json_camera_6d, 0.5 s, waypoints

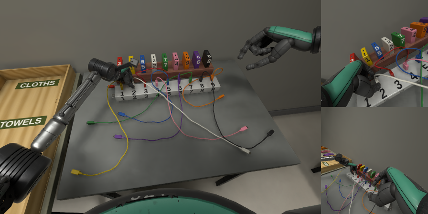R 247 -133 440, -58 51 64, -45 -85 27, 13, tips 15 27 124, 15 67 125, 6 44 74, -10 40 66, -21 39 60. L -131 -107 705, 27 53 80, 9 82 -57, 4, tips 17 -34 124, 16 -62 125, 7 -44 65, -10 -42 59, -22 -41 54. Base. Head -8 52. Camera 574, 1 -58 -82
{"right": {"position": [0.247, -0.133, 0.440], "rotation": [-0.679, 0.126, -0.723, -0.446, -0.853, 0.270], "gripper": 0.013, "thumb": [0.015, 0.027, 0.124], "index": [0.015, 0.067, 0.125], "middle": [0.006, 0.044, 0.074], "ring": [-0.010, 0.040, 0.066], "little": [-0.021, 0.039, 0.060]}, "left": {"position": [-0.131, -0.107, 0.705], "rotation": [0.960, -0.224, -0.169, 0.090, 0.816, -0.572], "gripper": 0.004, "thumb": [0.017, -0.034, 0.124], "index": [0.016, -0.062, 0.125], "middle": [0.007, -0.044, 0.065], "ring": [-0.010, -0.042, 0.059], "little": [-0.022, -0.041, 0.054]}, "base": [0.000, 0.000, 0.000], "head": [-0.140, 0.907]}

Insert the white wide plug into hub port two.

{"right": {"position": [0.247, -0.133, 0.440], "rotation": [-0.680, 0.126, -0.722, -0.445, -0.854, 0.270], "gripper": 0.013, "thumb": [0.016, 0.028, 0.124], "index": [0.015, 0.067, 0.125], "middle": [0.006, 0.043, 0.074], "ring": [-0.010, 0.040, 0.066], "little": [-0.021, 0.039, 0.060]}, "left": {"position": [-0.142, -0.134, 0.665], "rotation": [0.960, -0.224, -0.167, 0.089, 0.812, -0.577], "gripper": 0.013, "thumb": [0.015, -0.027, 0.124], "index": [0.015, -0.067, 0.125], "middle": [0.006, -0.043, 0.074], "ring": [-0.010, -0.040, 0.066], "little": [-0.021, -0.039, 0.061]}, "base": [0.000, 0.000, 0.000], "head": [-0.139, 0.907]}
